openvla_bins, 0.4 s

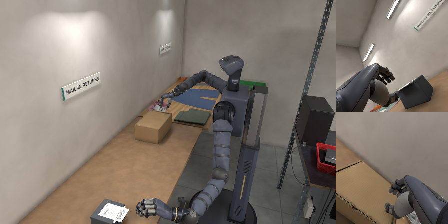R -29 -38 1867, -22 87 44, -94 -30 13, 30, tips 15 26 124, 21 69 125, 4 72 125, -12 70 122, -27 72 109. L -119 440 1079, -94 33 11, 34 85 40, 33, tips 15 -24 124, 21 -71 125, 4 -72 125, -13 -70 122, -27 -72 109. Base. Camera 1742, 3 -91 -41

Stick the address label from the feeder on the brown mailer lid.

128 128 128 128 128 128 80 128 127 128 128 129 128 128 126 128 128 128 128 128 128 128 128 130 126 128 127 128 77 128 128 128 128 130 128 128 129 128 128 128 128 128 128 128 128 128 128
